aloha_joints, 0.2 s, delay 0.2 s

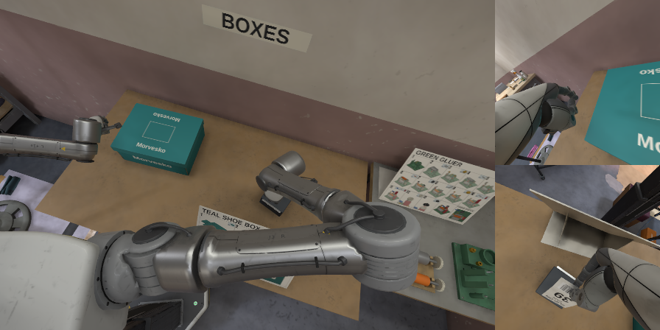R joints 44 116 -85 133 83 -47 -109, 325 -600 250, 45 -37 -81, -62 53 -58, 0, tips 17 42 132, 18 55 134, 7 49 67, -11 47 60. L joints 64 40 -89 112 30 -93 124, 614 102 206, 6 0 -100, -87 -49 -5, 0, tips 27 -87 103, 31 -120 130, 6 -43 71, -11 -39 69. Torso joints 869. Base. Camera 29 -375 1062, 44 -11 -89, -7 -99 9
[1.117, 0.695, -1.556, 1.954, 0.519, -1.616, 2.160, 0.00, 0.027, -0.087, 0.103, 0.031, -0.120, 0.130, 0.006, -0.043, 0.071, -0.011, -0.039, 0.069, 0.761, 2.019, -1.485, 2.324, 1.446, -0.816, -1.901, 0.00, 0.017, 0.042, 0.132, 0.018, 0.055, 0.134, 0.007, 0.049, 0.067, -0.011, 0.047, 0.060, 0.869, 0.000, 0.000, 0.000]

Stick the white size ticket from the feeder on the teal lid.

[1.112, 0.707, -1.555, 1.949, 0.516, -1.596, 2.154, 0.00, 0.027, -0.086, 0.102, 0.031, -0.119, 0.131, 0.006, -0.043, 0.070, -0.011, -0.040, 0.063, 0.767, 2.014, -1.477, 2.337, 1.434, -0.833, -1.876, 0.00, 0.018, 0.047, 0.130, 0.019, 0.051, 0.133, 0.007, 0.048, 0.068, -0.011, 0.046, 0.060, 0.869, 0.007, 0.014, 0.010]
